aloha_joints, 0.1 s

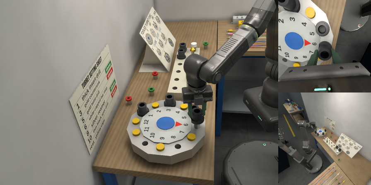R joints -26 29 85 0 66 -54, 518 146 154, 0 -1 -100, -99 17 0, 41. Torso joints 454. Base. Camera 781 919 895, -5 -80 -60, -98 16 -13
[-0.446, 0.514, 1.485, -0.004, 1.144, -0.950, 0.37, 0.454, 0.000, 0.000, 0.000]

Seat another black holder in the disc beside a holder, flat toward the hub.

[-0.444, 0.533, 1.502, -0.004, 1.110, -0.951, 0.24, 0.454, 0.000, 0.000, 0.000]
